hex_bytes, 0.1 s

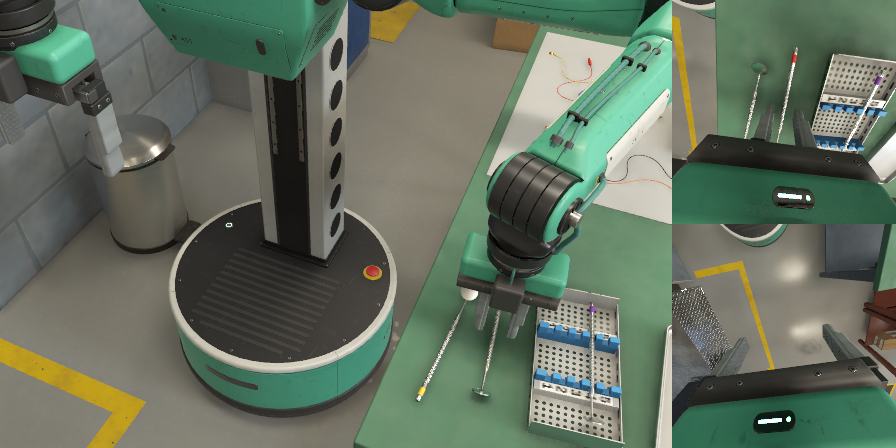R -263 390 501, 0 100 0, 92 0 -40, 110. L 199 643 481, 1 100 1, 94 0 -33, 28. Camera 674, 0 70 71, 100 0 0

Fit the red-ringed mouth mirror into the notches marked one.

8008008008008008000007F17FB83F800800800BF8
